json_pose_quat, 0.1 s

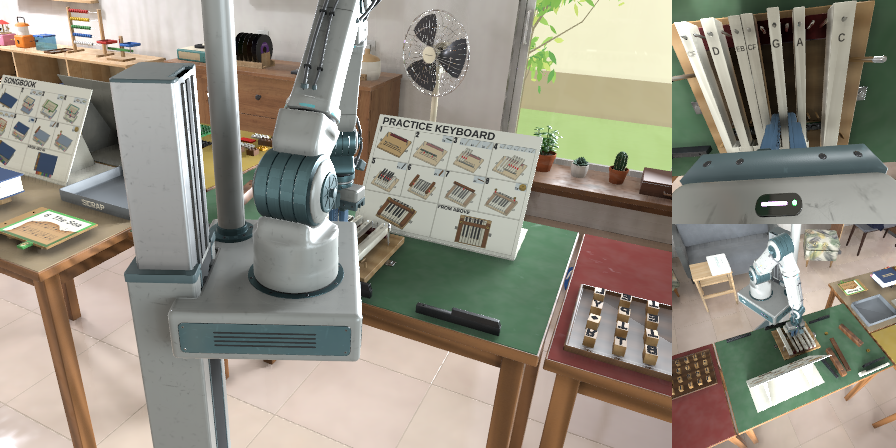R 133 355 837, 0 -1 -100, 89 -47 0, 11. Base. Camera 125 -851 1431, 0 90 -43, 100 1 2
{"arm": {"position": [0.133, 0.355, 0.837], "rotation": [0.003, 0.856, 0.517, -0.002], "gripper": 0.011}, "base": [0.000, 0.000, 0.000]}

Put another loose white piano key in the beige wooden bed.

{"arm": {"position": [0.133, 0.354, 0.832], "gripper": 0.000}}
